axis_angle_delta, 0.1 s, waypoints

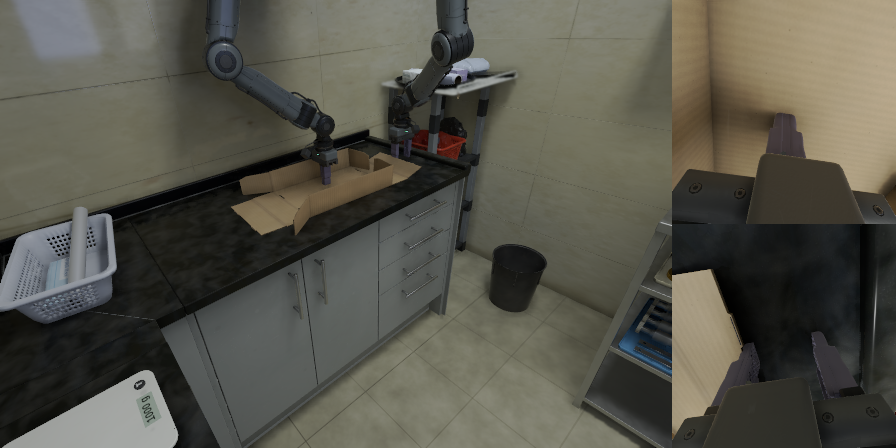R 366 -206 820, 1 0 -100, 64 -76 1, 58. L 140 87 815, 0 0 -100, -76 -65 0, 0. Base. Camera -1046 -55 1338, 86 8 -51, 6 -100 -6

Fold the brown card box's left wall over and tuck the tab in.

right position: -0.6 0.5 0.2; rotation: 0.41 0.90 0.17 2.2; gripper: 6.0
left position: -0.3 0.1 -0.8; rotation: -0.77 0.63 0.07 0.2
base: 0.0 0.0 0.0
